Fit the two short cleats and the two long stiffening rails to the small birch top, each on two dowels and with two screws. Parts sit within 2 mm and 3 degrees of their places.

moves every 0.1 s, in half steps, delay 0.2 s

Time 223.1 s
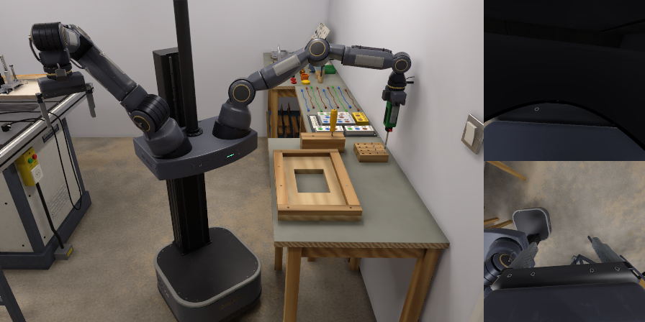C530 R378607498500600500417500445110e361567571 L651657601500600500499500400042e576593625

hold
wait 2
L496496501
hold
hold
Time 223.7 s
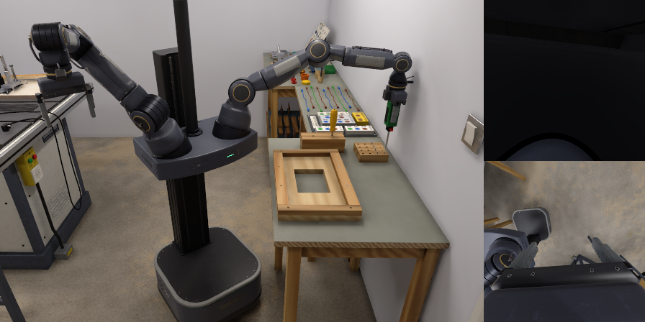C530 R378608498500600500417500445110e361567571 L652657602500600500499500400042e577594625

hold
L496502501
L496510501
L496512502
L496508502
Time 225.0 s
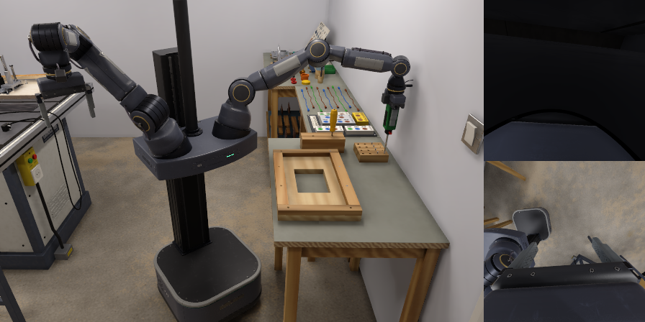C530 R378608498500600500417500445110e361567571 L651660602501600500499500400042e577594626

L498484500
L498468502
L498454502
L498448500
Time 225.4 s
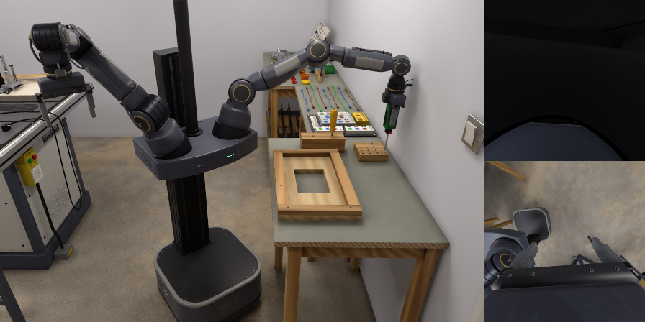C530 R378608498500600500417500445110e361567571 L651659602500600500499500400042e577594626

L494448501
L470458504
L442472505e461436541
L416482507e442420554
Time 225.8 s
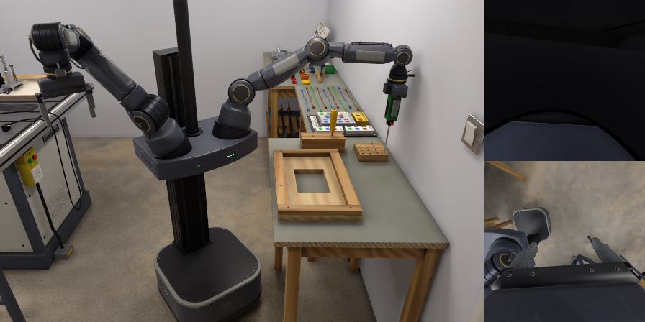C530 R378608498500600500417500445110e361567571 L650649602500600500499500400042e576592624

L400490507
L394494506
L392498506
L394498508
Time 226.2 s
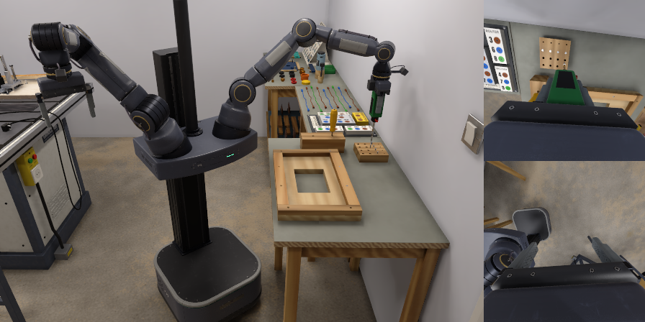C530 R378607498500600500417500445110e361567572 L632647603501600500499500400042e564576634

L396496507
L392496506
L392496506
L396496505
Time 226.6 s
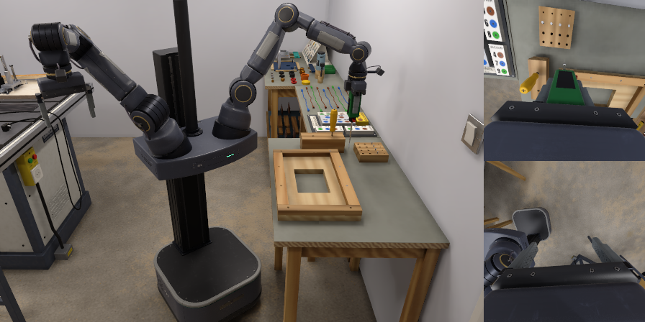C530 R378608498500600500417500445110e361567571 L610647604501600500499500400042e547562638

L396498505
L396498507
L396496507
L396496507
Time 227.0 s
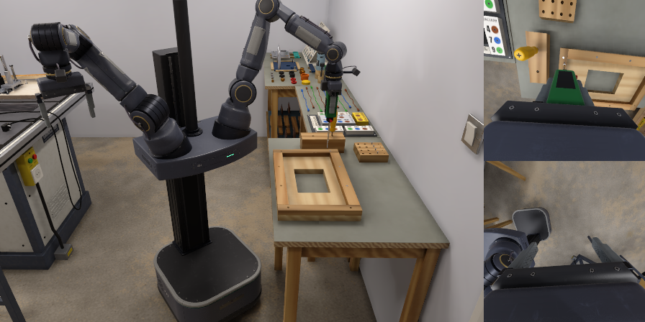C530 R378608498500600500417500445110e361567571 L587647605501600500499500400042e529552639

L396496505
L396496505e398490493
L400498507e398498493
L404498506
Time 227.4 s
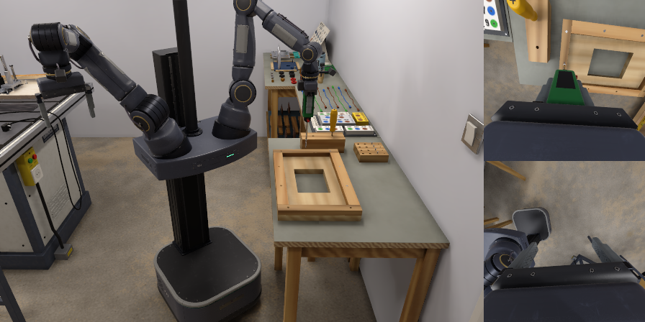C530 R378608498500600500417500445110e361567571 L564647606501600500499500400042e508548638

L414496505
L434496505
L458498503
L480498501
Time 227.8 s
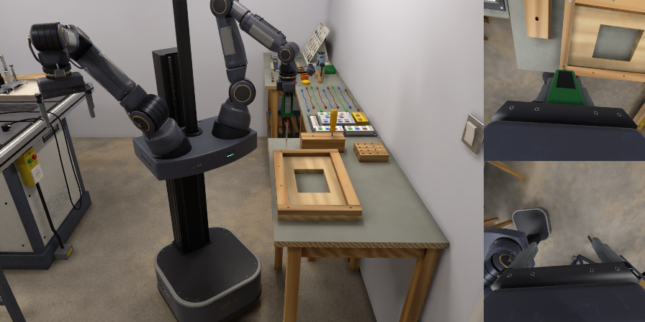C530 R378608498500600500417500445110e361567571 L544647607501600500499500400042e486549638

hold
hold
hold
hold
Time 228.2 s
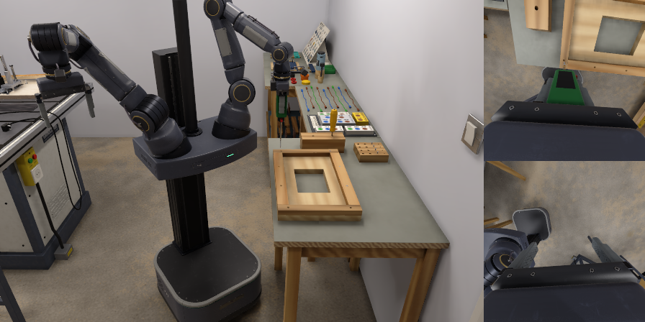C530 R378608498500600500417500445110e361567571 L540647607500600500499500400042e479550639

L502498502
L504498501
L504498501
hold
hold
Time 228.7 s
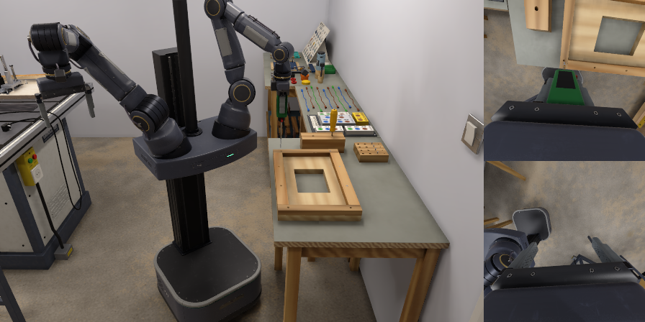C530 R378608498500600500417500445110e361567571 L540647607500600500499500400042e480550639

L504508503
L507518505
L504520503
L502518502
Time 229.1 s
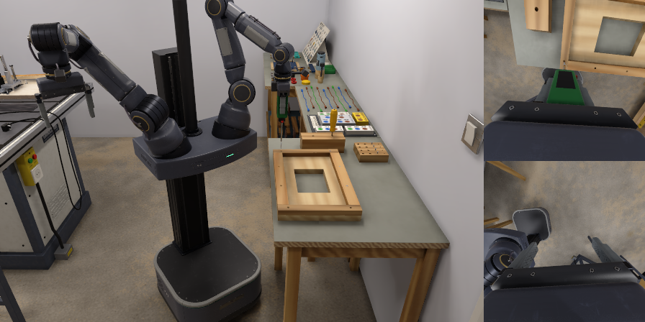C530 R378608498500600500417500445110e361567571 L541648608500600500499500400042e481550639

L500520502
L500524500
L500526500
L502526502
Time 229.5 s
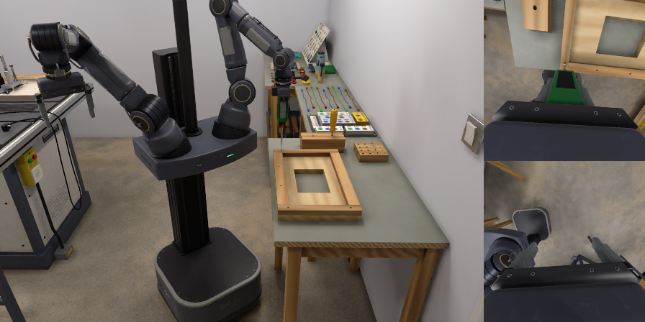C530 R378608498500600500417500445110e361567571 L541652608500600500499500400042e485549638

L500522502
L500520500
L500522502
hold
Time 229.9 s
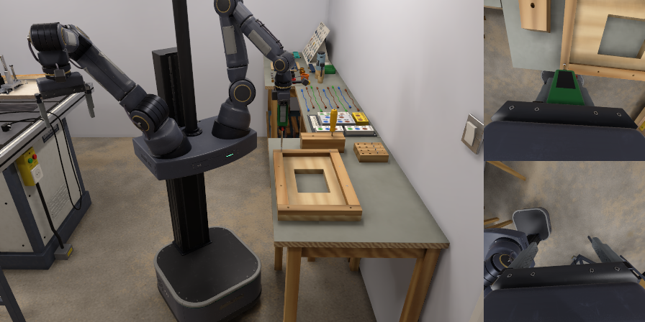C530 R378608498500600500417500445110e361567572 L541656608501600500499500400042e490548638

hold
L500522502
L500524502
hold
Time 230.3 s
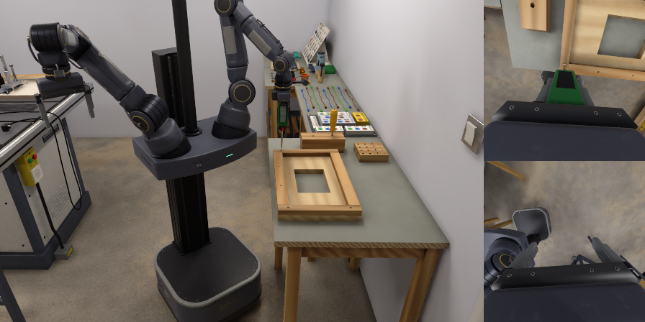C530 R378608498500600500417500445110e361567572 L542657608500600500499500400042e490548638

hold
L500524502
hold
L500524502
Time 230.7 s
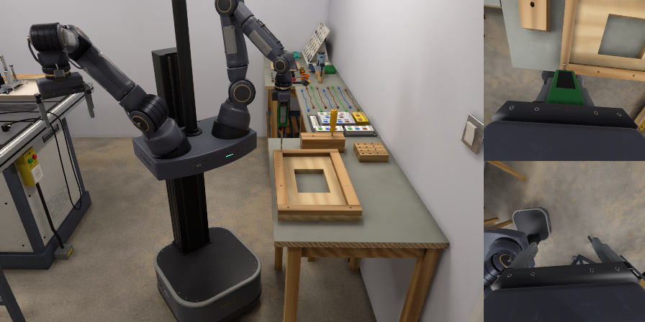C530 R378608498500600500417500445110e361567572 L541657608500600500499500400042e491548638

hold
hold
L500524502
hold
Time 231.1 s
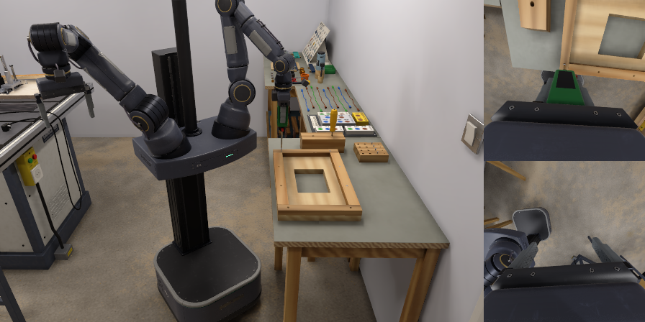C530 R378608498500600500417500445110e361567572 L541657608500600500499500400042e491548638

hold
hold
hold
hold
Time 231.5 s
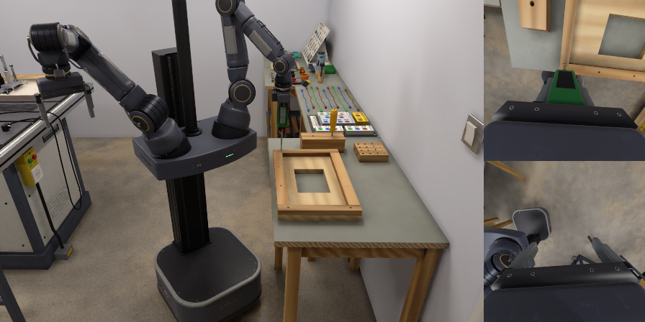C530 R378608498500600500417500445110e361567572 L541658608500600500500500400042e492548638

L500520502
L500522502
hold
hold
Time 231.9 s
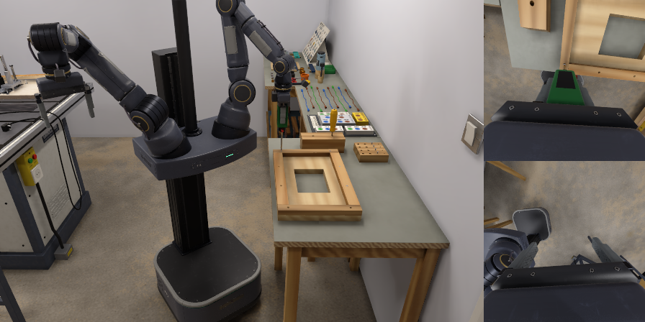C530 R378608498500600500417500445110e361567572 L541658608500600500500500400042e492548638

L500522502
hold
L500522502
hold
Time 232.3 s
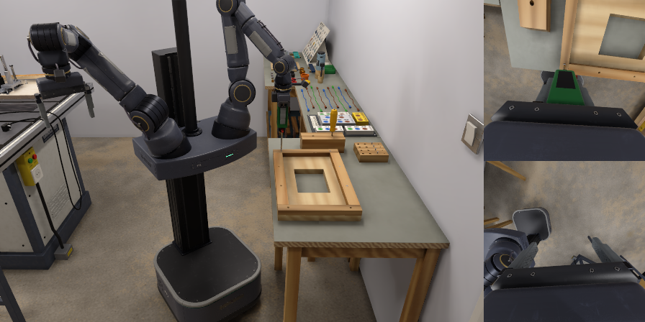C530 R378608498500600500417500445110e361567572 L541659608500600500500500400042e492548638

L502522502
hold
L500522502
L500522502
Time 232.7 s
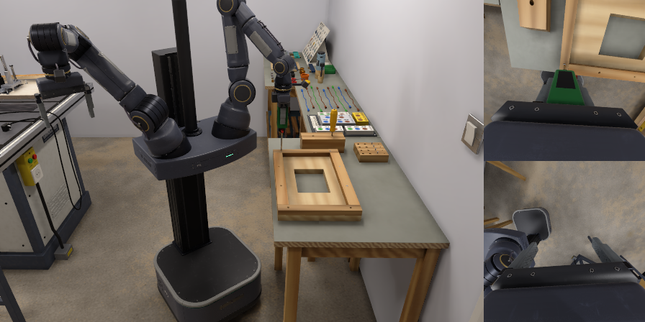C530 R378608498500600500417500445110e361567572 L541659608500600500500500400042e493548638

L500522502
hold
L500522502
L500522502
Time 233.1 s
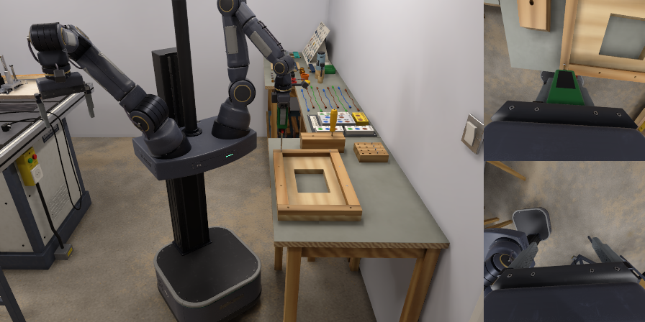C530 R378608498500600500417500445110e361567572 L541659608500600500500500400042e493548637

L500522502
hold
L500522502
L500522502
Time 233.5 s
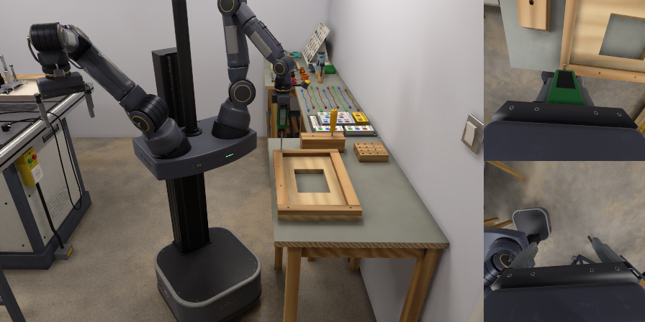C530 R378608498500600500417500445110e361567572 L541660608500600500500500400042e494548637

L500522502
L500524502
hold
hold
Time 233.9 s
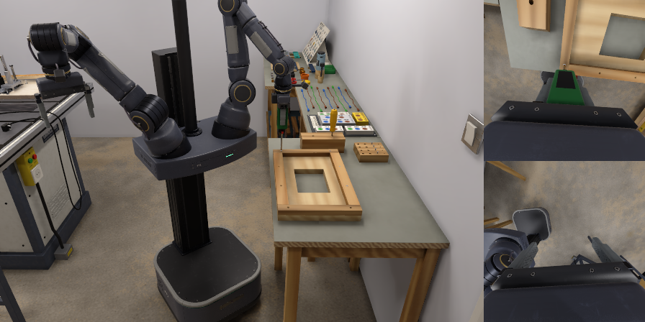C530 R378608498500600500417500445110e361567572 L541660608500600501500501400042e494547637

L500524502
hold
hold
hold
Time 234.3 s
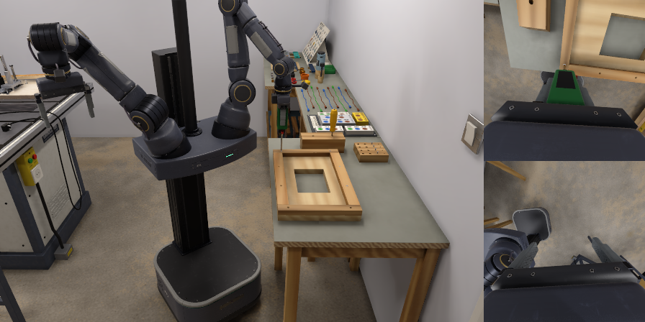C530 R378608498500600500417500445110e361567572 L541660608500600501500501400042e494547637

hold
hold
L502512502
L502500502
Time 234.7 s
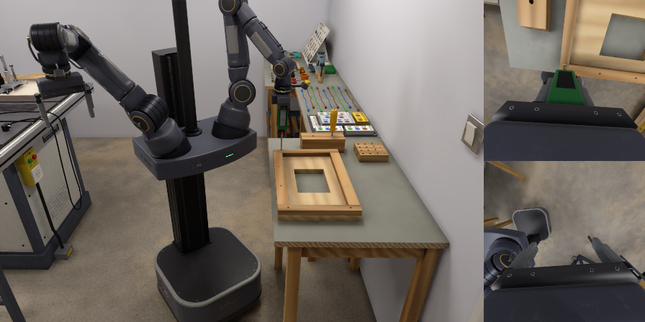C530 R378608498500600500417500445110e361567572 L541660608500600501501501400042e495547637

L500484502
L504470501
L528470500
L557482501
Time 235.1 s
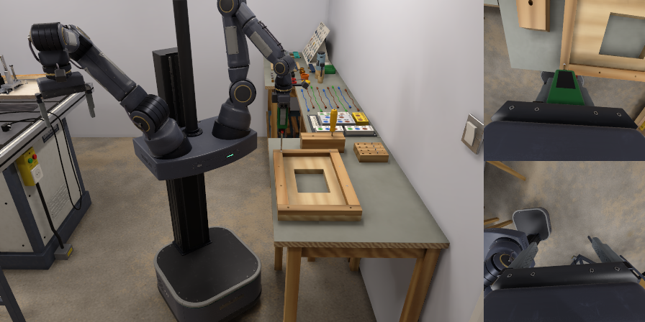C530 R378608498500600500417500445110e361568571 L541659608500600500499500400042e492548638

L585492501
L603498499
L609500500
L611500500
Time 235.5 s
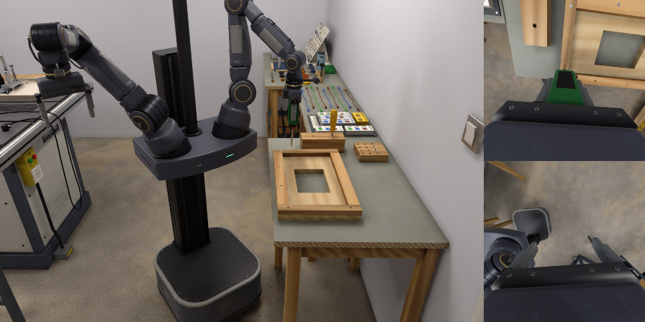C530 R378607498500600500417500445110e361567571 L555655608500600500499500400042e499547638

L613500499
L611500500
L611500504
L608500510
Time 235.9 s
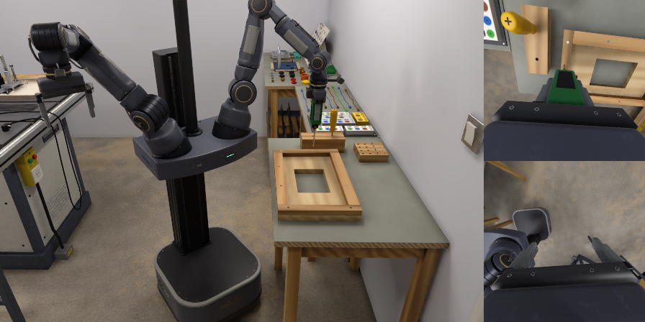C530 R378607498500600500417500445110e361567571 L579655607500600500499500400042e522550638

L607500518e576540510
L606500527
L603500533
L605498535
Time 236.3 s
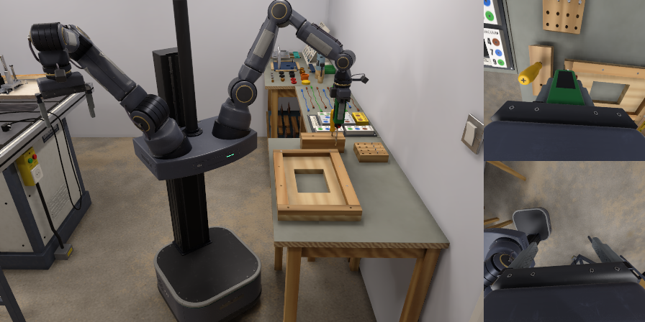C530 R378608498500600500417500445110e361567571 L603656610500600500499500400042e540558640

L601498535
L601498533
L599498534
L591500531
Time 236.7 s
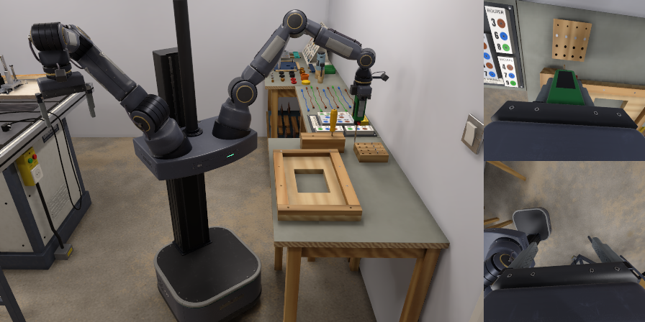C530 R378607498500600500417500445110e361567571 L625656618500600500499500400042e554568641

L570498523
L546498514
L521496507
hold
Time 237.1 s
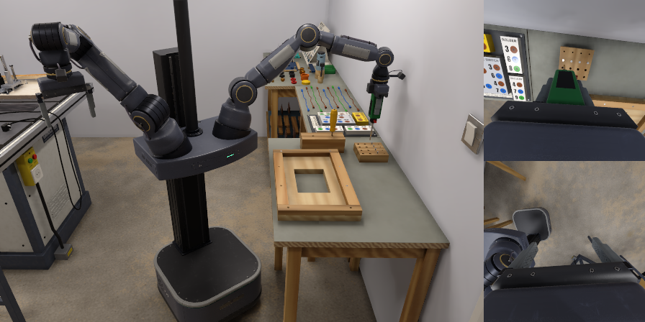C530 R379607498500600500417500445110e361568571 L643657624500600500499500400042e567581640

L498494502
hold
hold
hold
L496496501
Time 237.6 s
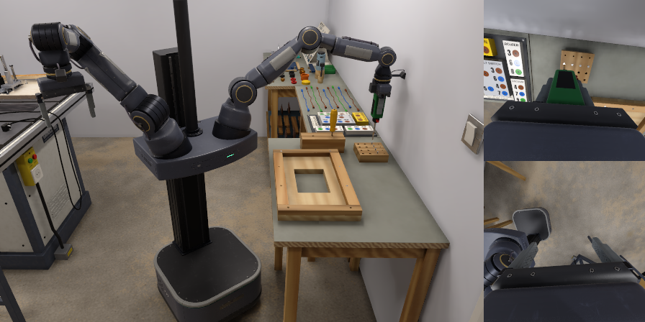C530 R378607498500600500417500445110e361567571 L645657624500600500499500400042e569584639

L496494499
hold
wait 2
L498504502e503506508
L498510502
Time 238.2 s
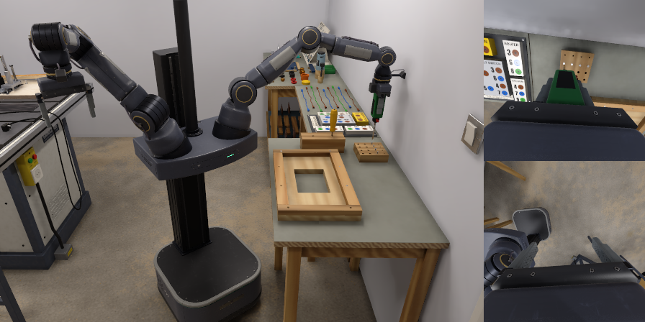C530 R378607498500600500417500445110e361567571 L645657624500600500499500400042e569584639

L498512502
L498508500
L496510501
L496510501
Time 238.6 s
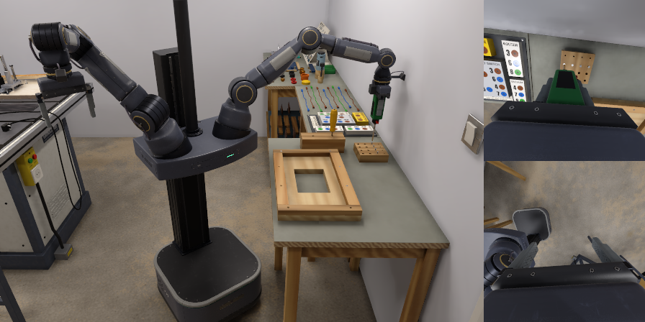C530 R378607498500600500417500445110e361567571 L645659624500600500499500400042e569585640

L498508500
hold
hold
hold
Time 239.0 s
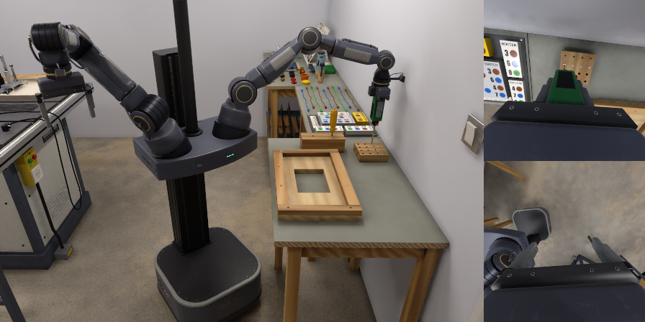C530 R378608498500600500417500445110e361567571 L645660624501600500499500400042e570585640

L496496501
L496484501
L498468500
L500454500
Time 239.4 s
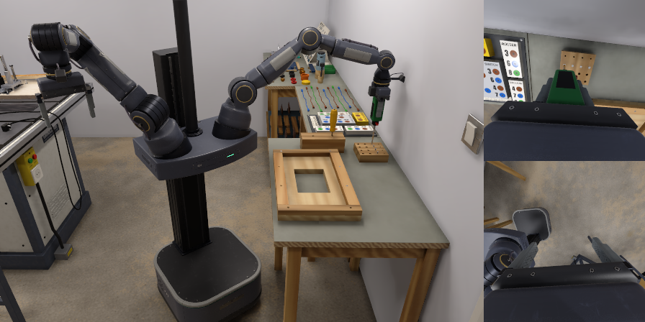C530 R378608498500600500417500445110e361568571 L644660624500600500499500400042e570585640

L498448500
L494448499
L470462490
L443472477
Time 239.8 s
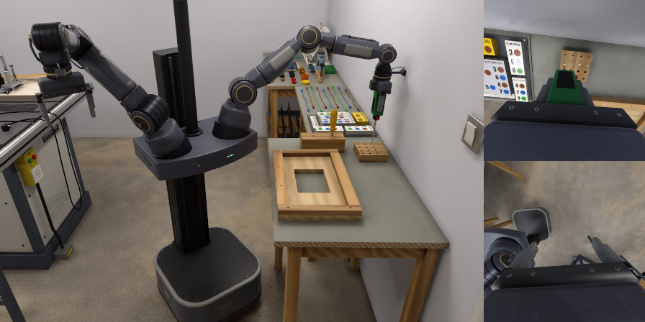C530 R378607498500600500417500445110e361568571 L645652624500600500499500400042e568583639

L417484464
L402490456
L398494457
L397496455
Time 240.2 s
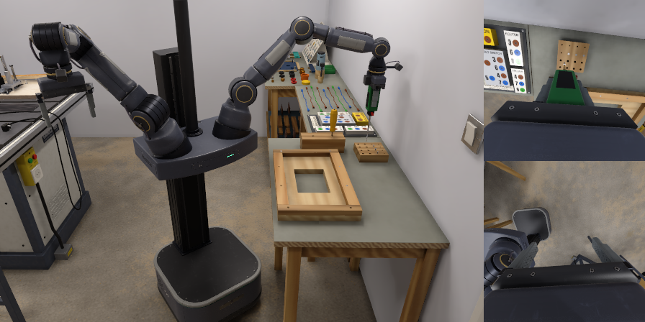C530 R378607498500600500417500445110e361567571 L634647619501600500499500400042e560572640

L397496455
L399496455
L399496455
L399496455
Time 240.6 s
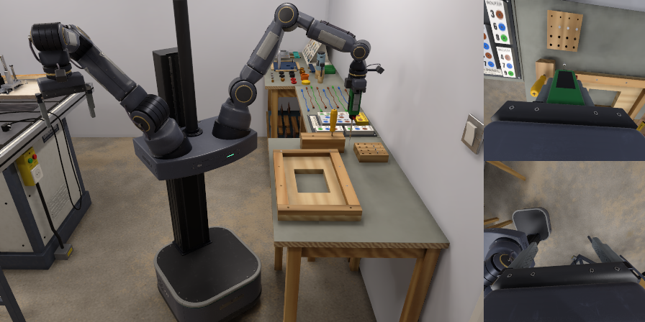C530 R378608498500600500417500445110e361567571 L612647609501600500499500400042e545560639

L397496455
L399496455
L401498454
L399498455
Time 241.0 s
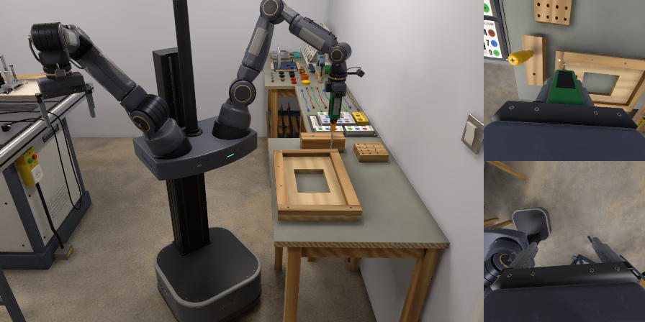C530 R378608498500600500417500445110e361567571 L590647599501600500499500400042e531553638

L399496455
L399496455
L401498454
L402498456e478494503
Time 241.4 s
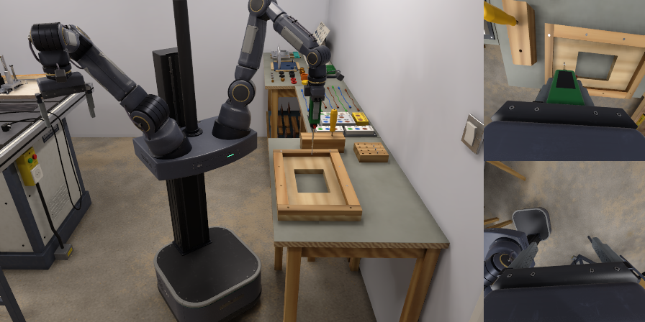C530 R378608498500600500417500445110e361567571 L568647589501600500499500400042e521550639

L408496458
L414496461
L433498468498500502500
L455498480
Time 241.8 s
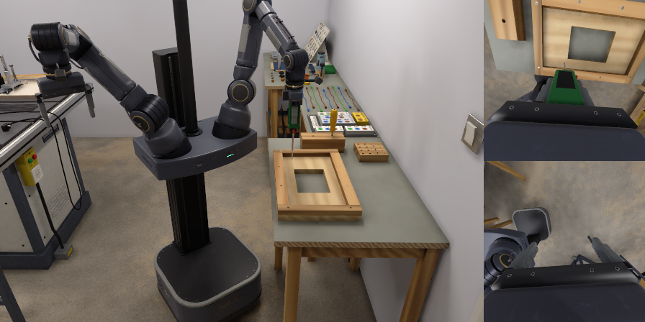C530 R378608498500600500417500445110e361567571 L547647579501600501499501400042e517549640

L478498489
hold
hold
hold
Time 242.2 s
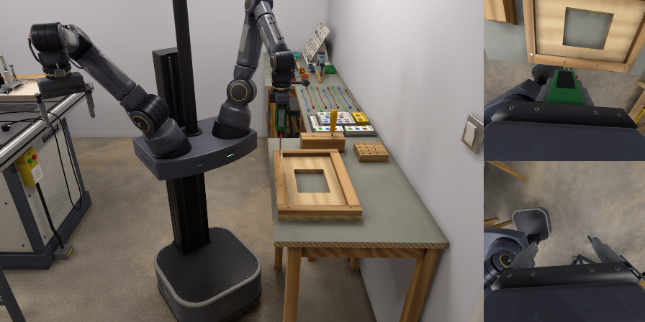C530 R378608498500600500417500445110e361567572 L536647574500600500499500400042e519550640

hold
hold
L502498502
hold
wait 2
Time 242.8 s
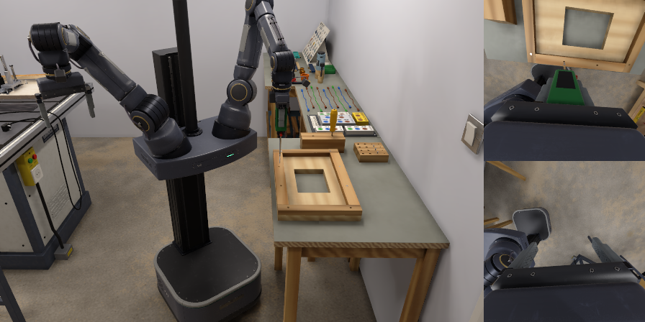C530 R378608498500600500417500445110e361567572 L537647574500600500499500400042e519550640

L498508502
L496516502
L498518502
L500518502
L500520502
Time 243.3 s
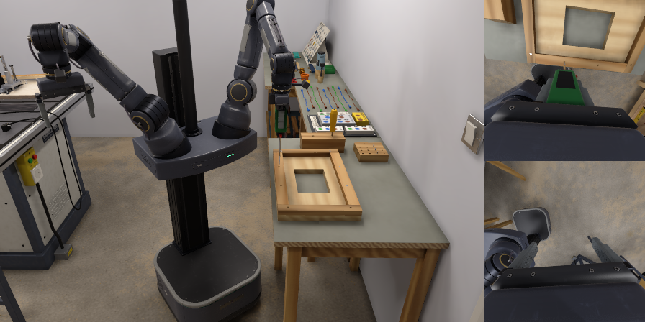C530 R378608498500600500417500445110e361567572 L536649575500600500499500400042e521550640

L500522500
L500526500
L500526500
L500524502
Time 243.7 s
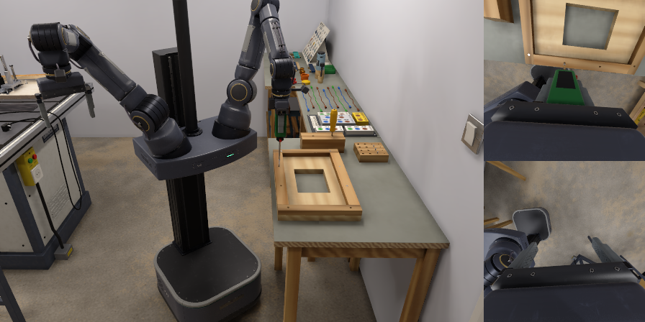C530 R378608498500600500417500445110e361567572 L536654575500600500499500400042e526551638

L500520502
L501522504
hold
L503522506
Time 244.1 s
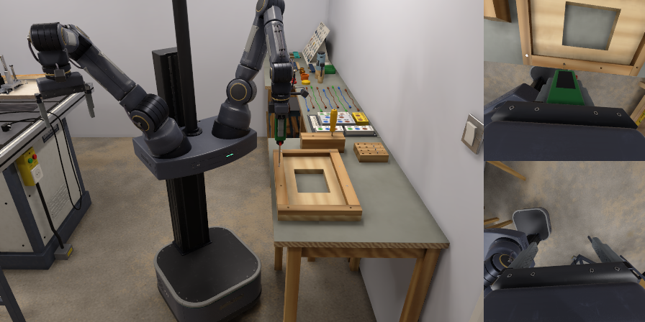C530 R378608498500600500417500445110e361567572 L536656574501600500499500400042e530552637

L502524504
hold
hold
L502524504
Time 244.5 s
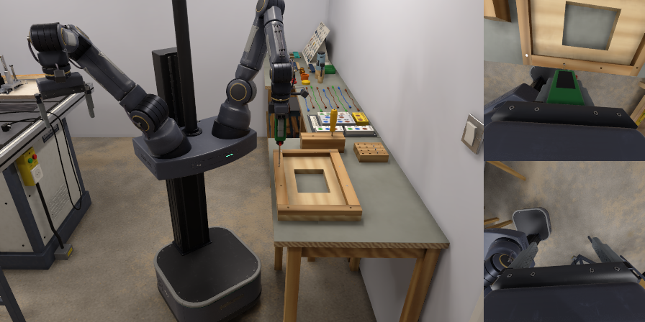C530 R378608498500600500417500445110e361567572 L536657574500600500499500400042e530552637

hold
L502524504
hold
L502524504
